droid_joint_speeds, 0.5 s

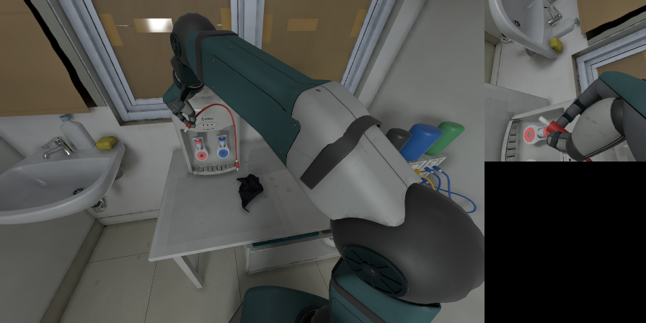R joints -51 9 68 61 -27, 413 430 1168, 30 -6 -95, 31 95 3, 2, tips 17 34 124, 16 58 125, 6 45 63. Torso joints 437. Base. Camera 22 190 1397, 73 15 -66, 20 -98 0

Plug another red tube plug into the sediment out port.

[-0.18, 0.36, 0.01, 0.26, -0.58, 1.00, -0.004, -0.024, 0.015, -0.007, 0.024, 0.016, 0.000, 0.000, -0.002, 0.000, 0.000, 0.000, 0.000]
